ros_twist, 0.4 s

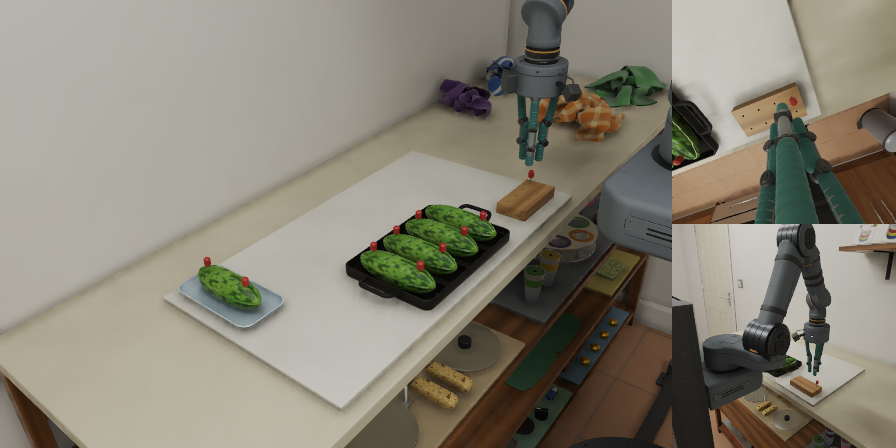R 393 -90 109, 0 1 -100, 37 -93 -1, 21. Base. Camera -146 1034 671, 61 -61 -51, -73 -68 -6

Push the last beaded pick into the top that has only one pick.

twist: {linear: {x: 0.003, y: -0.034, z: -0.033}, angular: {x: -0.01, y: 0.02, z: 0.00}}
gripper: {position: 0.021}
cmd_vel: {linear: {x: 0.000, y: 0.000}, angular: {z: 0.000}}
